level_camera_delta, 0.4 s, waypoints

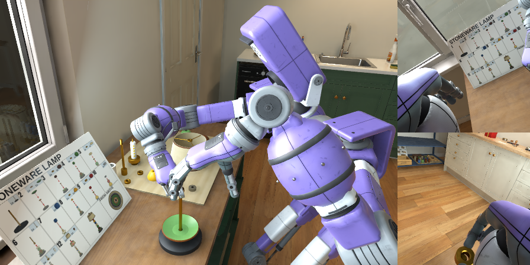R -39 536 691, 33 94 8, 27 -2 -96, 12, tips 17 27 106, 18 63 107, 6 44 67, -10 42 60. L 23 360 475, 0 100 0, 100 0 -9, 96, tips 15 12 123, 21 -106 124, 4 -106 125, -13 -107 122. Base. Camera 722, 1 44 90, 100 -3 0

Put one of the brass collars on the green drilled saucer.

R501587500502500493497t500501499i501496498m500500500r500500500 L500500500 B500500500
